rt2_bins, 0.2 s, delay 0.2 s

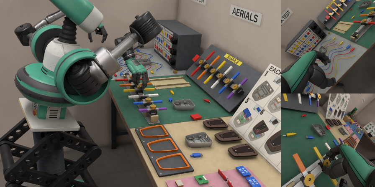R 418 6 74, 1 0 -100, 25 -97 0, 18, tips 16 30 124, 24 64 125, 6 62 124, -10 43 55, -22 42 51. L 399 500 173, 0 1 -100, -90 43 0, 50, tips 15 -14 125, 24 -79 125, 7 -80 125, -10 -40 66, -21 -39 59. Base. Camera -245 -1181 670, 45 79 -42, 88 -48 4

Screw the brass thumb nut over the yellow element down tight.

0 128 128 128 128 128 214 189 128 126 128 128 131 128 128 131 128 128 128 128 128 128 128 128 128 128 128 128 128 123 128 128 128 128 128 128 128 128 128 128 128 128 128 128 128 128 128 128
